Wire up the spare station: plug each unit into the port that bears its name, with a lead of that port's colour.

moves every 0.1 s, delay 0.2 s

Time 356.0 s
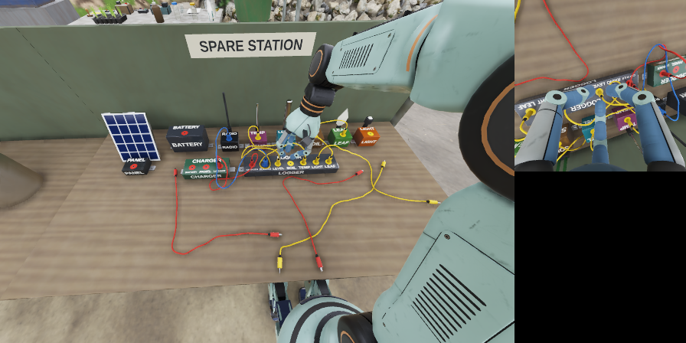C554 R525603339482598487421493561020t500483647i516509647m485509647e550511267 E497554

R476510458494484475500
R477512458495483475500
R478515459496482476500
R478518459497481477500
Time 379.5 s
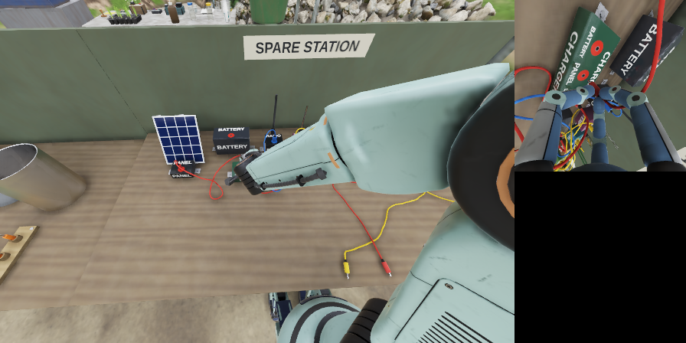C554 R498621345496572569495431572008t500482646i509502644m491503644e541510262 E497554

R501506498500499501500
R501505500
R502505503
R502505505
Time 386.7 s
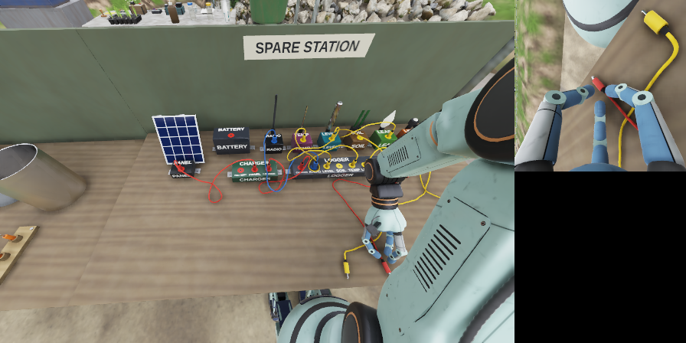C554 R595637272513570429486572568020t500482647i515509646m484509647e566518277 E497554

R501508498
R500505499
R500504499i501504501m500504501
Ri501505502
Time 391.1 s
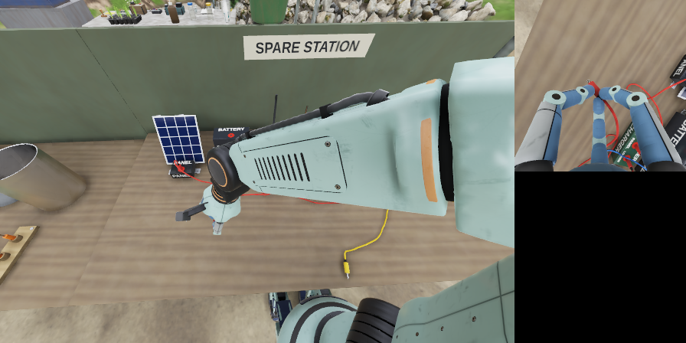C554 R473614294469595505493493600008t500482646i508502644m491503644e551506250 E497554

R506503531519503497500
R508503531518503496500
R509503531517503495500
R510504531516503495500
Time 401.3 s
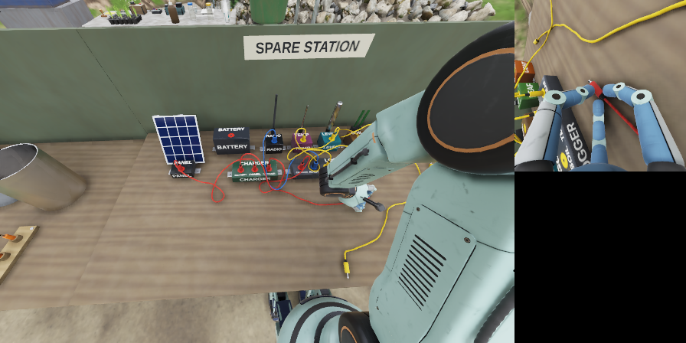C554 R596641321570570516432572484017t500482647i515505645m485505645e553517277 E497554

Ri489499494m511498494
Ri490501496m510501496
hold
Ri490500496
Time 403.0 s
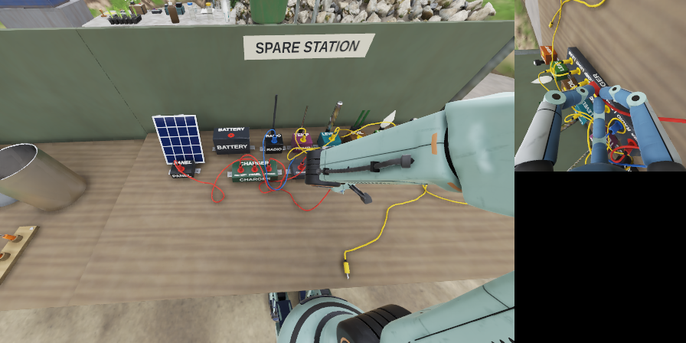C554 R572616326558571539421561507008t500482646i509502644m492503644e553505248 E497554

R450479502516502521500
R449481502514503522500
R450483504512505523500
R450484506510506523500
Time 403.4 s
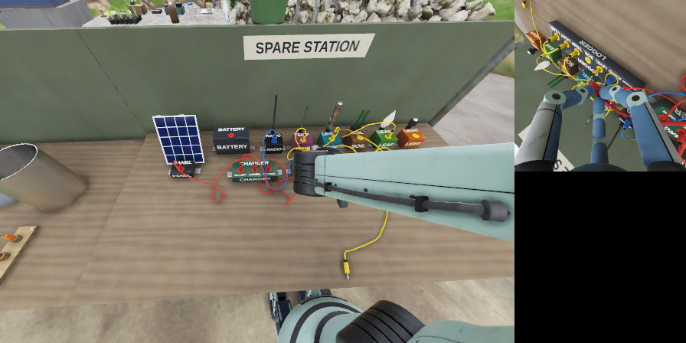C554 R550606327540572557408533522008t500482646i509502644m492503644e559504235 E497554

R449485509509507524500
R449486511508508525500
R451488514506510524500
R452490516504512524500
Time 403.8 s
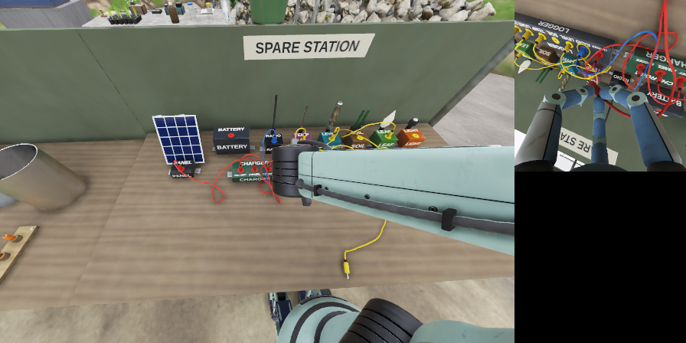C554 R528599330521572566406497533008t500482646i509502644m492503644e563504235 E497554

R452492520503513525500
R454493522503514525500
R458496525502515524500
R460498528502516523500
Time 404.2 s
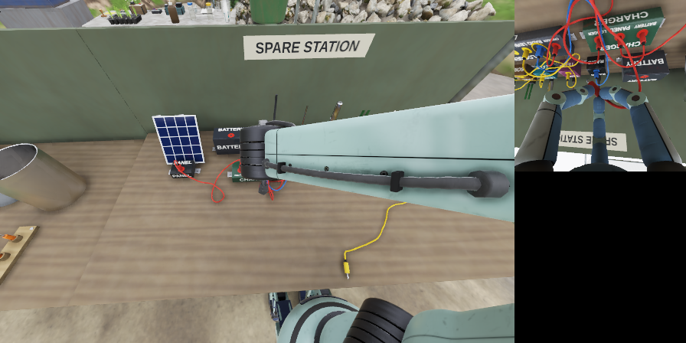C554 R507594336507573568421462548008t500482646i509502644m492503644e558504243 E497554

R462500532501518522500
R466502535501518522500
R469507540501519522500
R473511543501519520500
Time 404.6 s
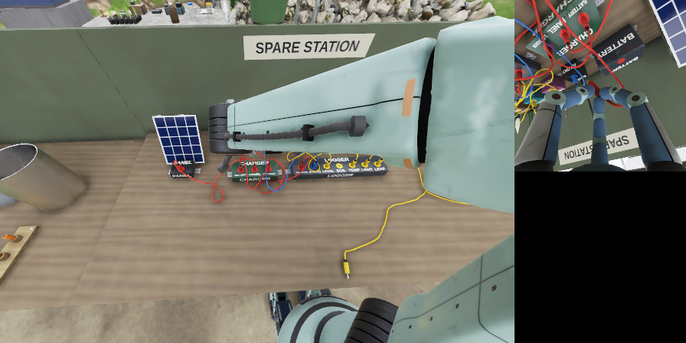C554 R489592348500573569452439564008t500482646i509502644m492502644e547507254 E497554

R479516545501515515500
R485521545501510510500
R493523536501504505500
R498522526
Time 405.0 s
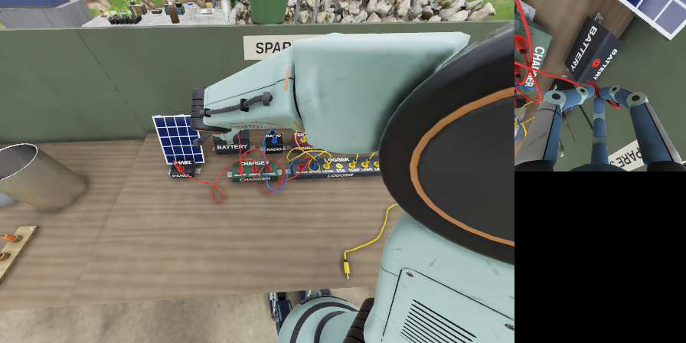C554 R477597366498572569490431571008t500482646i509503644m492502644e534514268 E497554

R501514514
R501507506
hold
R500501500
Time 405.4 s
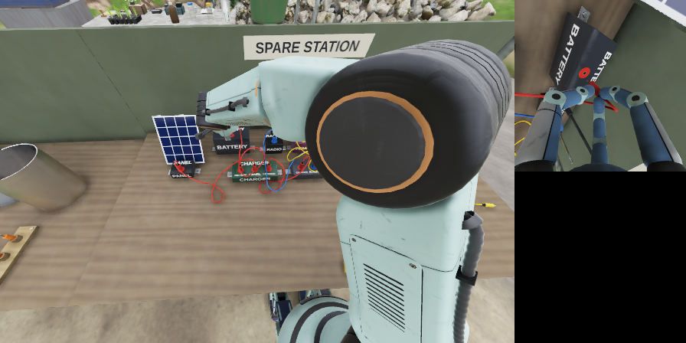C554 R474605378497572570496430572008t500482647i509503644m492502644e528521276 E497554

R500501500
hold
hold
hold
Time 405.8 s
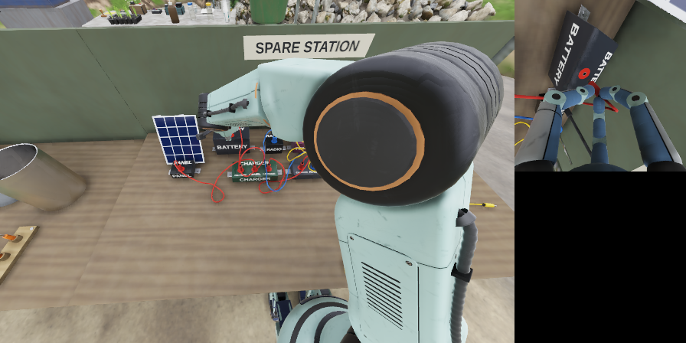C554 R474606378497571570495430571008t500482646i509503644m492502644e528521277 E497554

R498505499499500501500
R497509499498500501500
R499509501
R501506503
R502504504
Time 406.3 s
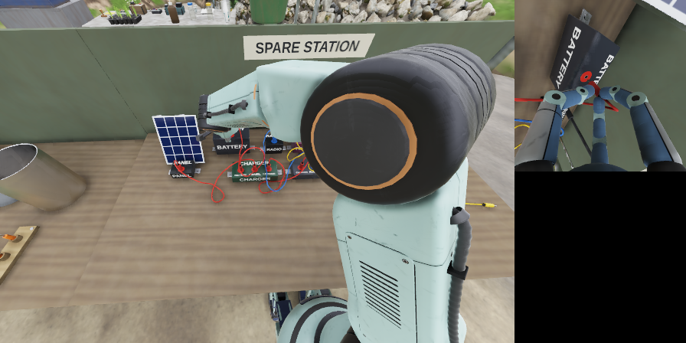C554 R474608378497572569496431572008t500482646i509503644m492502644e527522278 E497554

R502505504
R502506501
R501507498
hold
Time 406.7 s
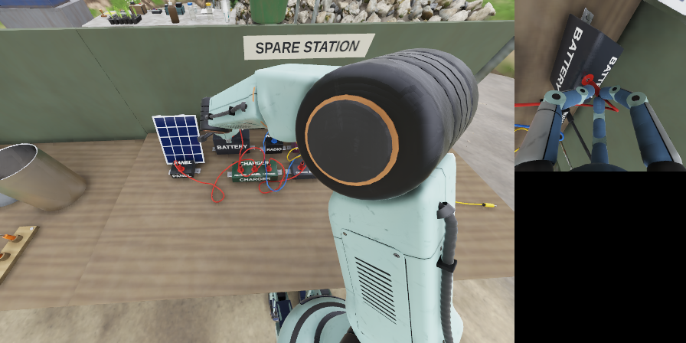C554 R474610379497573569496431572008t500482646i509503644m492503644e527523279 E497554

R499504500
hold
R500503500
R500504499
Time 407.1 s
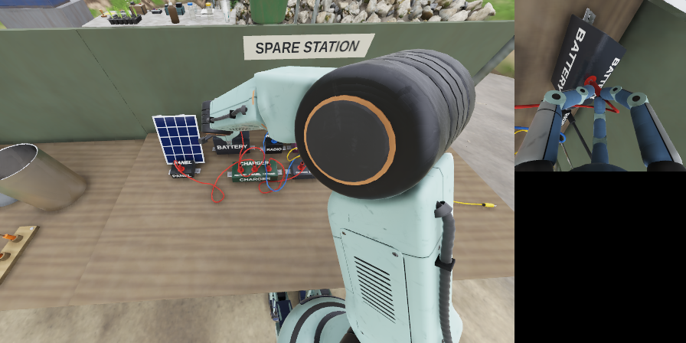C554 R474612379497572569496431572009t500482646i509504645m492504645e526523279 E497554

R500509499
R500514498
R500517497
R500518497
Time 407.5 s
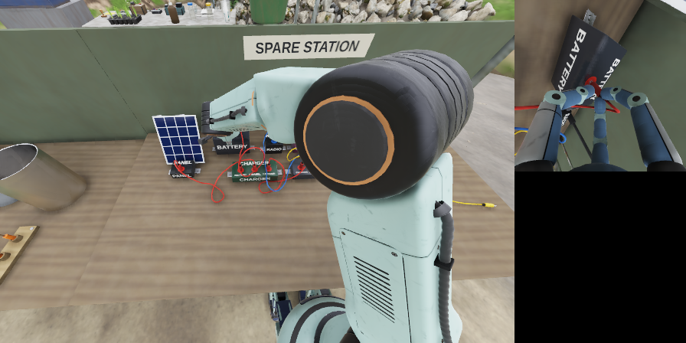C554 R474612379496572569496431572009t500482646i509505645m492505645e526523279 E497554

R500517498
hold
hold
hold
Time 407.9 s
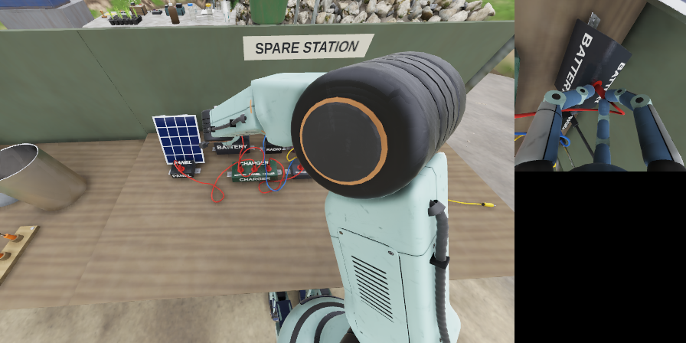C554 R474615378496571570496430571016t500482647i509513646m492513645e525524280 E497554

R500507504
R500501505
R500498506
R500497504
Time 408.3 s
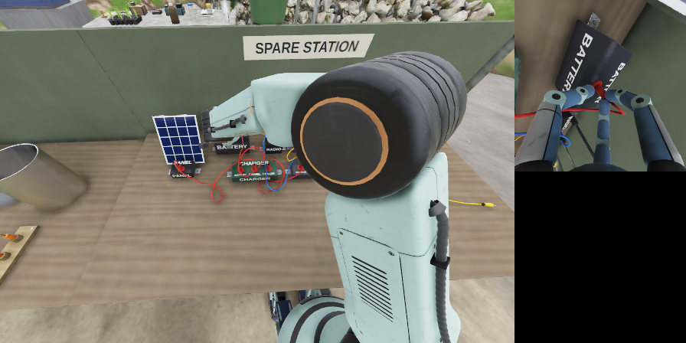C554 R474615378496571570496430571015t500481647i509512645m492511645e526524280 E497554

R500498503i490497495m510497495
R500499501i490499496m510500496
Rm509501496
hold
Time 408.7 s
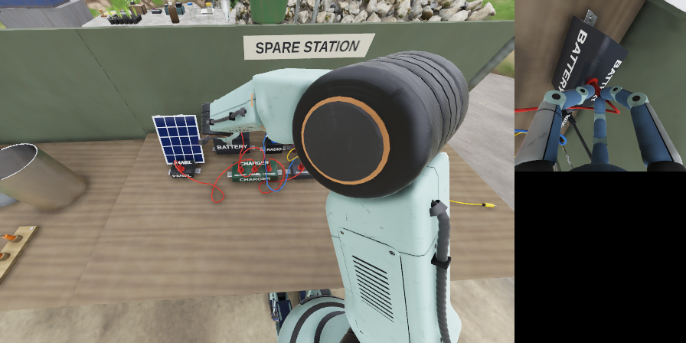C554 R474613379497572569496431572009t500481647i509504645m492504644e526524280 E497554

Ri507505502m492505502
R500499500i509506502m490506503
R501497498i510507502m490507503
R501487488i504503501m496503501
R502476477i500501500m500500499
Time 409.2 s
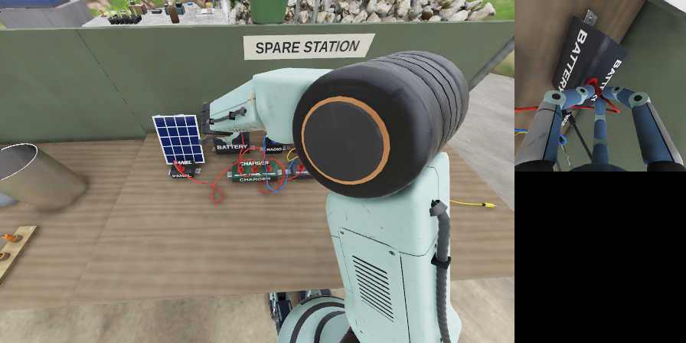C554 R474613379497573569496431572016t500482647i513507646m487507646e526523279 E497554

R507469469497500496500i498499499m502499499
R514469465493499491500i498499500
R522476464488498487500i499499500
R528483464484497486500
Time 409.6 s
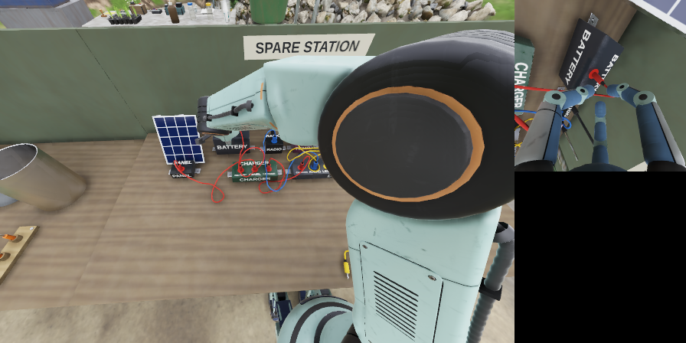C554 R476604371498573568494432573022t500481647i517510647m484510646e530518272 E497554

R532490464481497487500
R536494463480497488500
R538497461479497490500
R539500462479497492500
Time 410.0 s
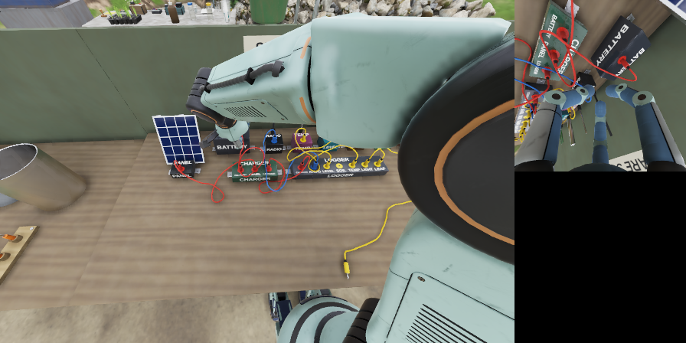C554 R488596354511585552480451585021t500481647i516509647m484509646e538512264 E497554

R540502462479498494500
R540504462479499495500
R540506462479499496500
R541507461479500497500
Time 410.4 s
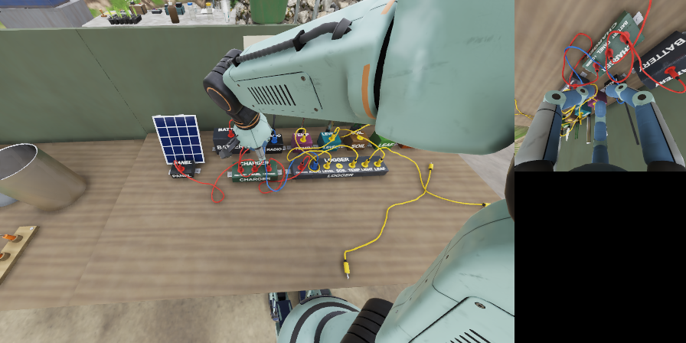C554 R505596337520595526471480594021t500481647i516509647m484509646e545508257 E497554

R541508462480502498500
R541510462480503499500
R541512462479505500500
R541514463479507500500
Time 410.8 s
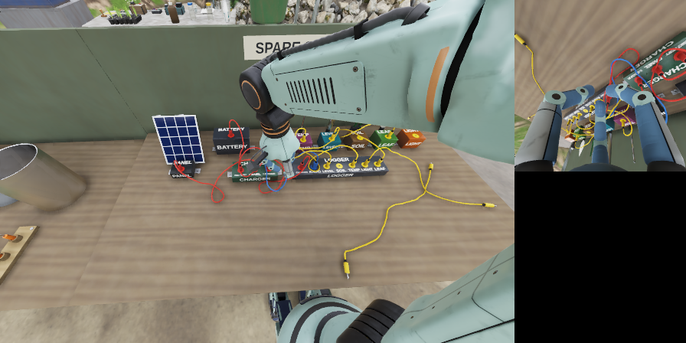C554 R523598320523597498471509595021t500481647i516509647m484509646e550506252 E497554

R540516465480509501500
R539518465479511501500
R538519466479513502500
R537522467478515502500
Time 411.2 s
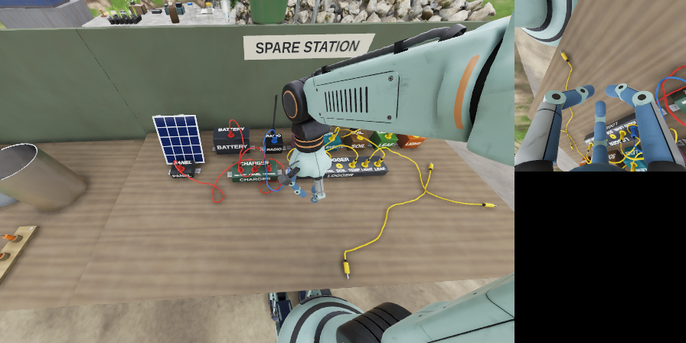C554 R540604303520592468480536591021t500481647i516509647m484509646e552506250 E497554

R535524471478516503500
R534527472479516503500
R532533472487510502500
R526537475
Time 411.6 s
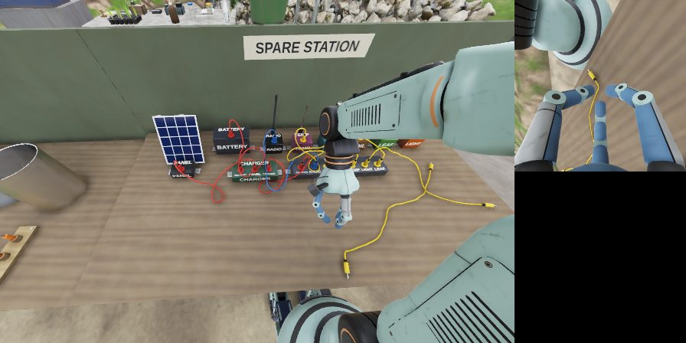C554 R555613288506578437496563577021t500481647i516509647m484509646e553509260 E497554

R518536482499500499500
R510529491
R504518497
R502509498501500500500
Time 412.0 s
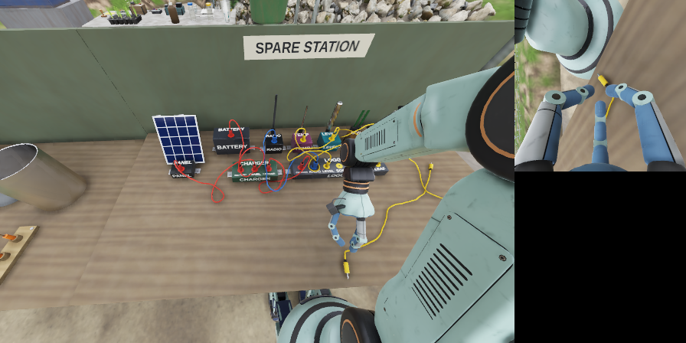C554 R566627277498569428501572569021t500481647i516509647m484509646e557514272 E497554

hold
R500501500
hold
hold
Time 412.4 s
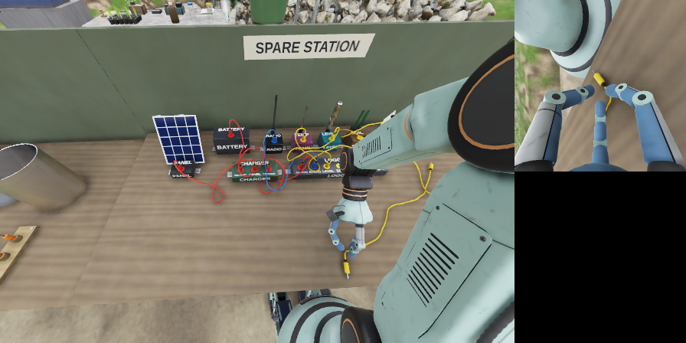C554 R568632276498569428501572569021t500481647i516509647m484509646e558516275 E497554

hold
R501505495500504500500
R501511489500508500500
R501512486500506500500
R500512486
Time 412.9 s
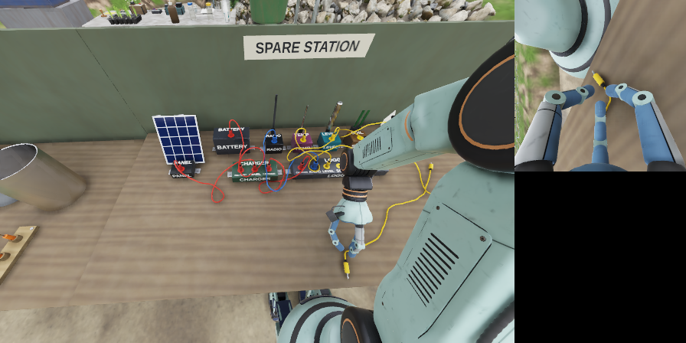C554 R568633275497570428503572569021t500481647i516509647m484509646e559516275 E497554

R499512489
R499511494
R500508498
R500505500m500501501
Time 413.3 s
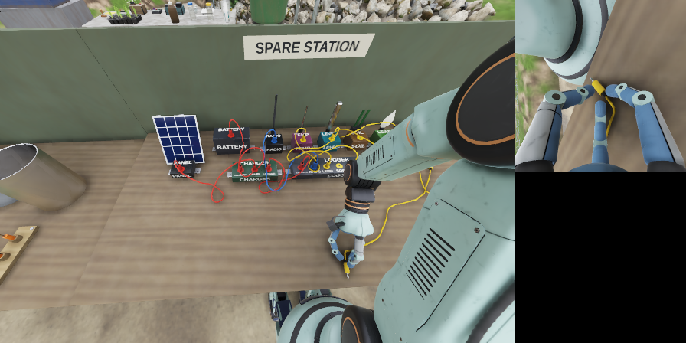C554 R568639269493569428507572569021t500481647i516509647m484509646e560517278 E497554

R500504499
Ri500505501m499505502
Ri501506502
Ri501507502m498507503
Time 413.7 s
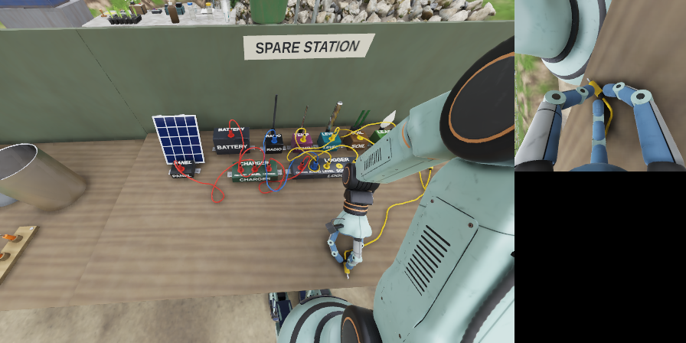C554 R568641269493570429507572569017t500481647i515505645m485505645e561518279 E497554

Ri489498499m511497499
Ri481494491m519494491
Rm517495491
Ri488498494m512498494
Ri488500495
Rt500501500i488501495m512500495
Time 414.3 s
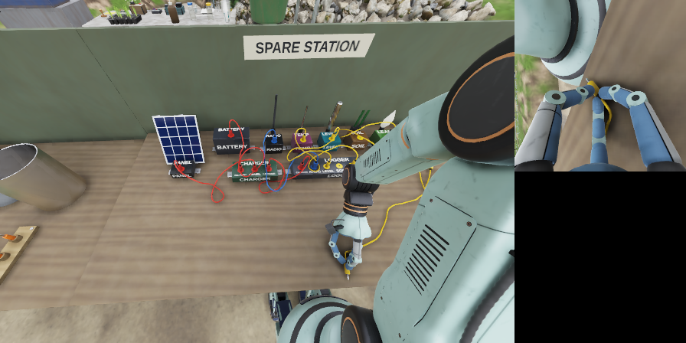C554 R567641269493570428507572569008t500481647i509501644m492501644e561518279 E497554

hold
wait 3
R503486507
R508473515502501500500
R512467521511505502500
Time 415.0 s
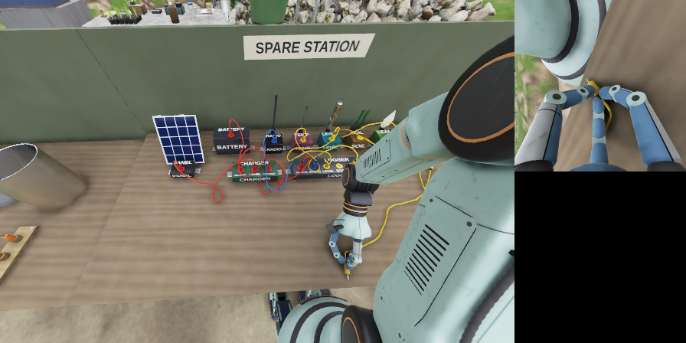C554 R567641269493569428506572569008t500482647i509502644m491502644e561518279 E497554

R515466524521508504500
R517467527526508506500
R517471529527507506500
R517474532527504506500
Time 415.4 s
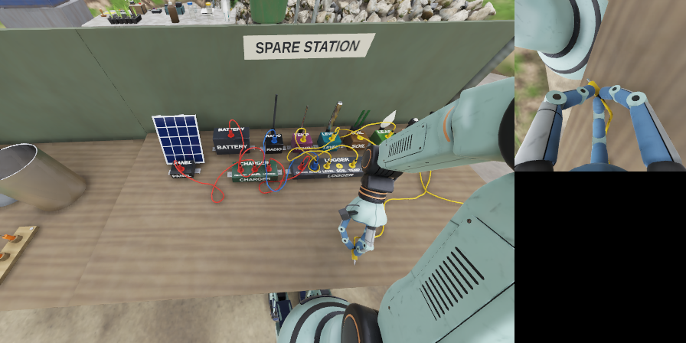C554 R572628278486580442509559580008t500482647i509502644m491502644e559510264 E497554

R516476532528501506500
R515479534528499505500
R515482535528496504500
R514485535528494503500
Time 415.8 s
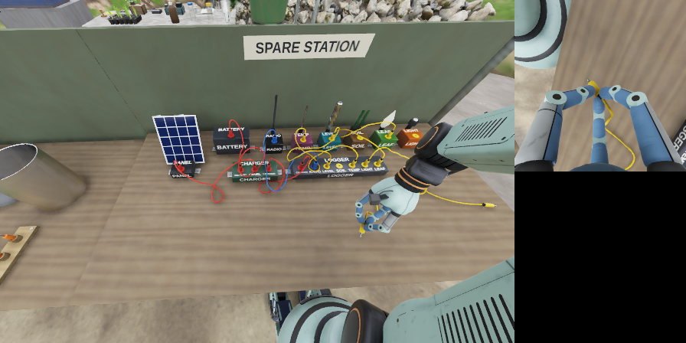C554 R579617292475595480511524597008t500482647i509502644m491502644e554505249 E497554

R512487536528492501500
R510491535527491499500
R508494535527490498500
R506497535526489496500
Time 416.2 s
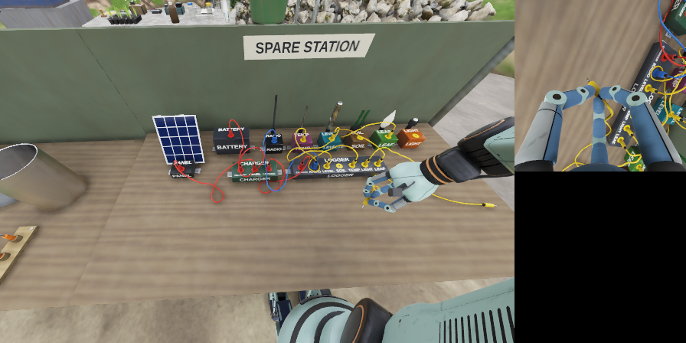C554 R585610309470594517503483599008t500482647i509502644m491502644e552505246 E497554

R503501536525489494500
R500505536523489493500
R497510536521489492500
R494516537517489491500
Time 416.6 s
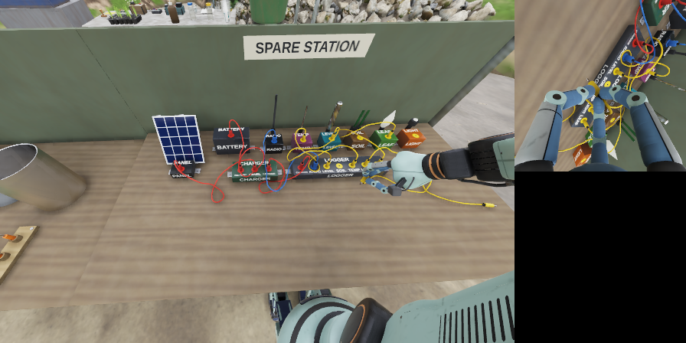C554 R587608325470583547486448584008t500482647i509502644m491502644e554505248 E497554

R491521537513491492500
R491522531507495496500
R492520524503498499500
R494513514
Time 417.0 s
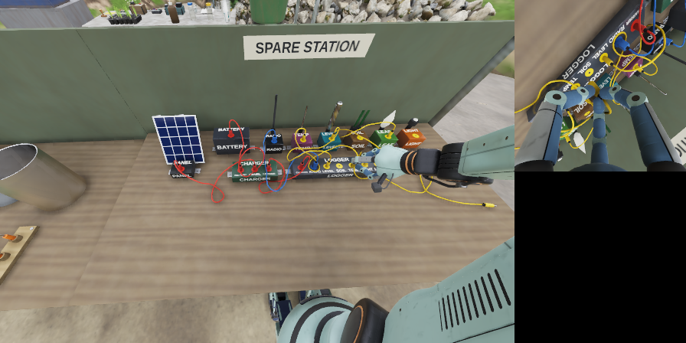C554 R586614342471573562467432565008t500482647i509502644m491502644e561508257 E497554

R497506506
R498502502
R499501501
hold
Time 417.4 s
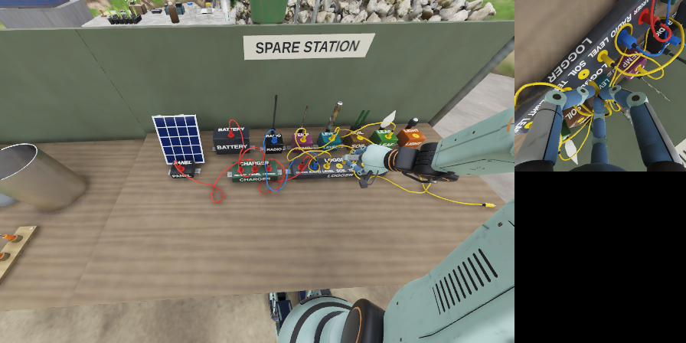C554 R584620348471572563465430563008t500482647i509502644m491502644e565511263 E497554

hold
R500503501499500499500
R500505503498500499500
R500506503497500500500
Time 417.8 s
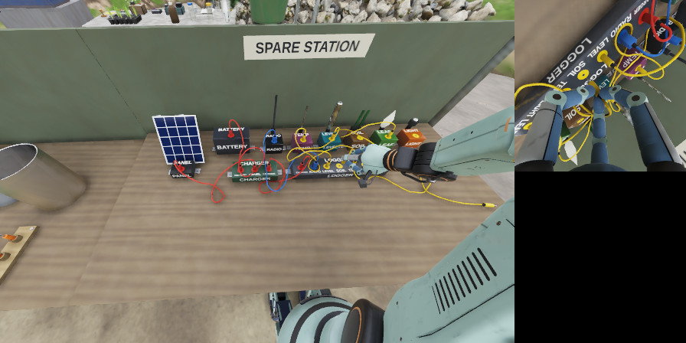C554 R584620349471572563465431563008t500482647i509502644m491502644e565511264 E497554

R500506503497500500500
R500506503
R501505504
R501505504
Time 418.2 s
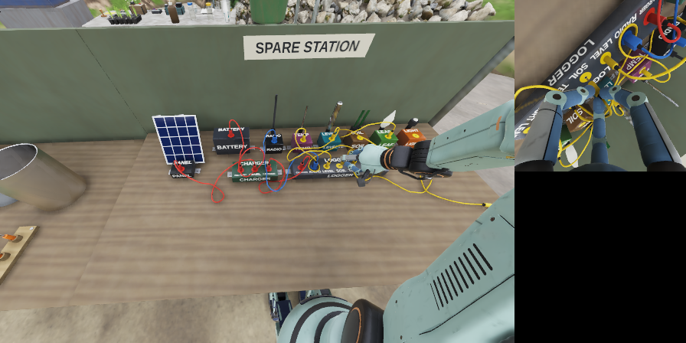C554 R584623350471574560465433566008t500482647i509502644m491502644e565512266 E497554

R501505504
R500506501
R501507498
R501505498
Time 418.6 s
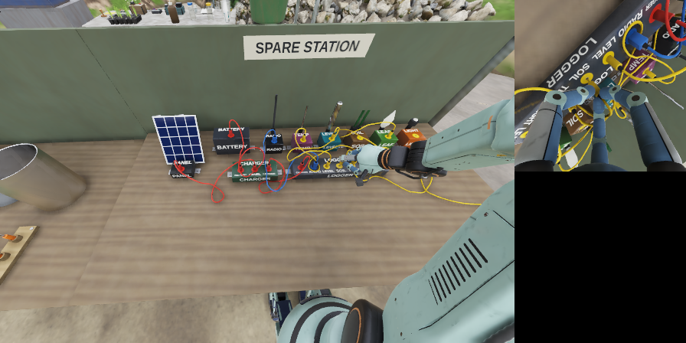C554 R584625352471575560464433566008t500482647i509502644m491502644e567513268 E497554

hold
hold
hold
R500507499
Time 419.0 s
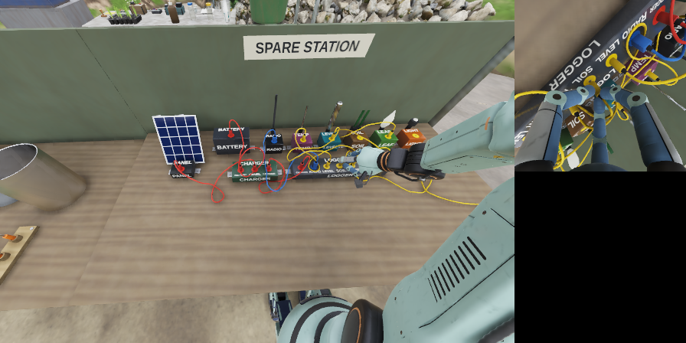C554 R584626351471574560465433566008t500482647i509503644m492503645e567513269 E497554

R501514497
R502518497
R502519497i488495494m512494493
R501515498i488493493m512492493
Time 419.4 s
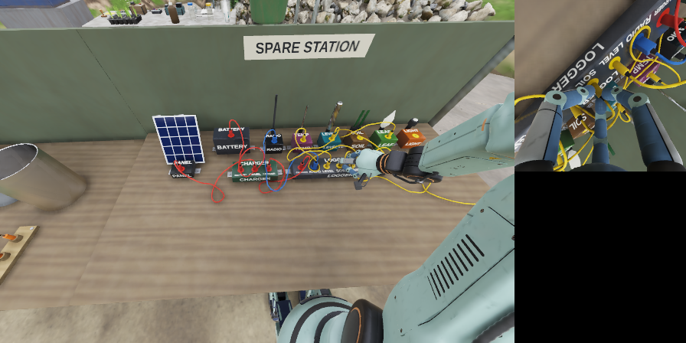C554 R584629351471574561465433565011t500482647i508508645m491507645e568514270 E497554

Ri488490493
hold
hold
R498505503
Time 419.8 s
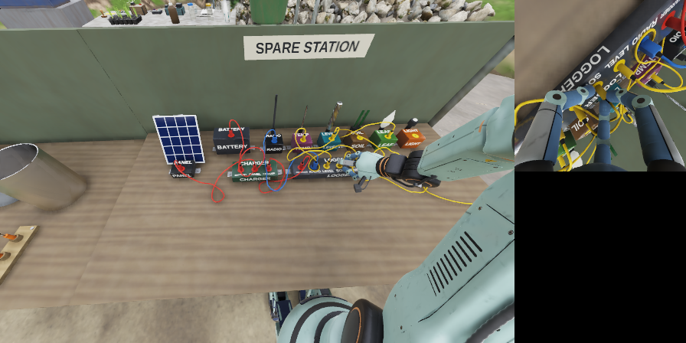C554 R585630350471573561465432564018t500482647i509514645m491514645e570515272 E497554

R497500505
R496497506
R497495505
R498497503i488496494m513496494
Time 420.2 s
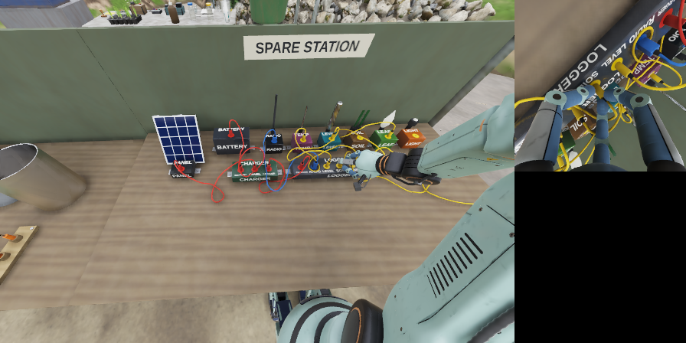C554 R584629351471574561465433565012t500482647i509508645m491508645e569515271 E497554

Ri488500495m513499494
hold
hold
R500499500i509506503m492507503
R501496498i510507503m491508503
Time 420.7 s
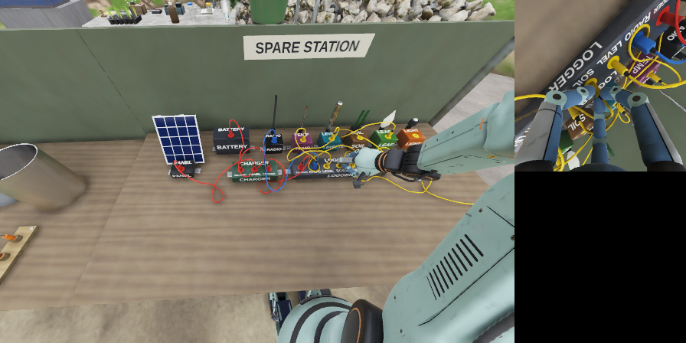C554 R584628352471575560465433566008t500482647i508504644m491503644e568514270 E497554

R505487490i511508503m490508503
R509478482499499499500i504502501m496503501
R510472480498495496500i499499500m500499500
R509472482495490492500m502498499
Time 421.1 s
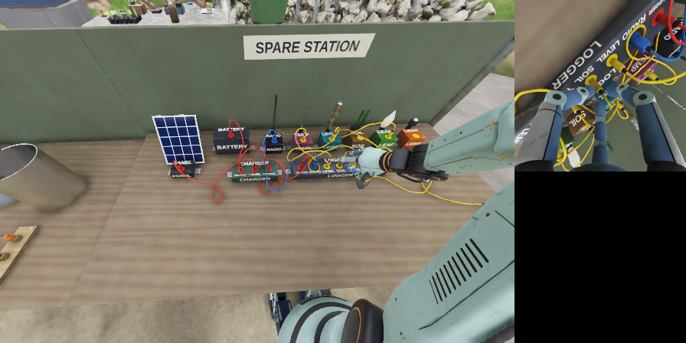C554 R585624349471575560464433566023t500482647i518511647m483511647e567513268 E497554

R508477487492485487500
R507484492489482483500
R506488496488480481500
R505489497488480480500
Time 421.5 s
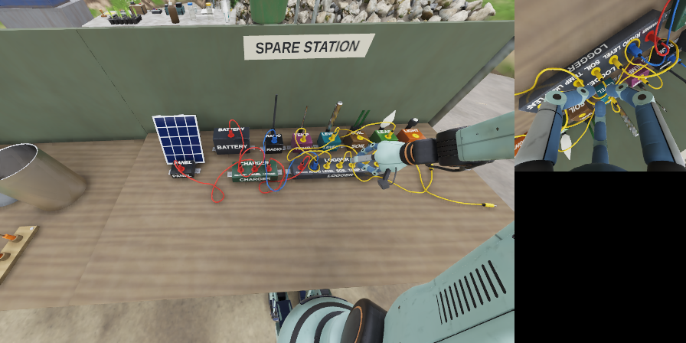C554 R589614342473583549444445563021t500482647i516509647m484509647e562509259 E497554

R506490497488482479500
R507490496488483478500
R508491496488483477500
R509491496488484476500
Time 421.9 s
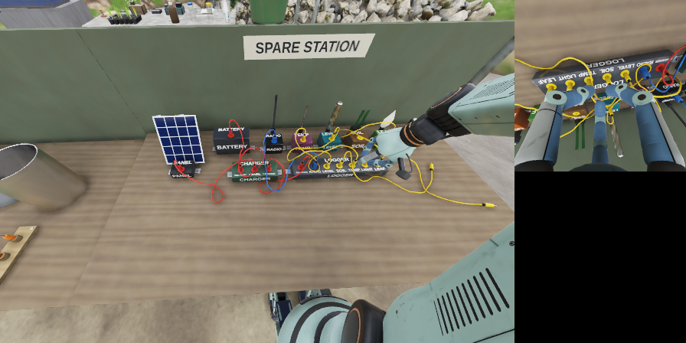C554 R592609340490596527416477549020t500482647i516509647m484509647e559508257 E497554

R511492495489486476500
R514492493490486475500
R517492492490487474500
R520492491490488474500
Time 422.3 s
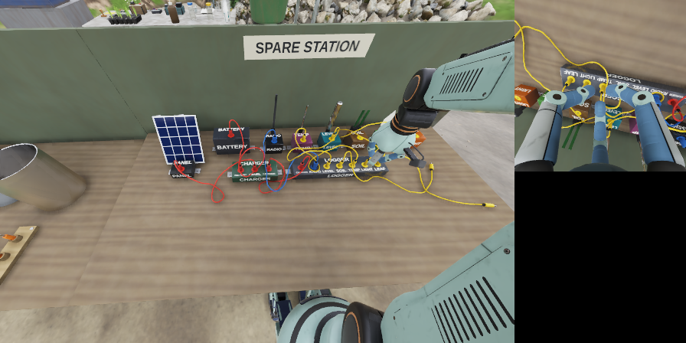C554 R598605337520597512406516529020t500482647i516509647m484509647e557507256 E497554

R525492490491490475500
R531492488491491475500
R539494484491494477500
R544495482493498480500
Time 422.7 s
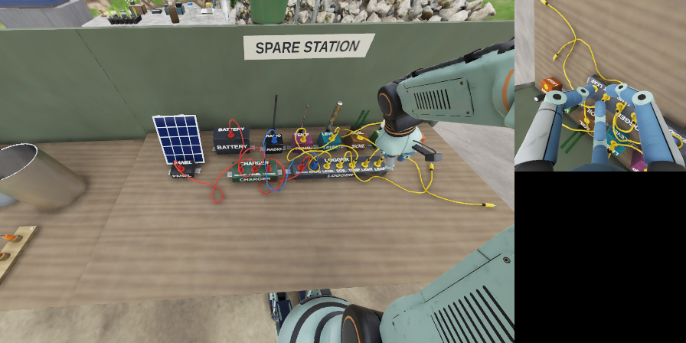C554 R608601333553585506415552508020t500482647i516509647m484509647e555507255 E497554

R545497482496500487500
R540499483498500494500
R525500489
R509500496499500499500
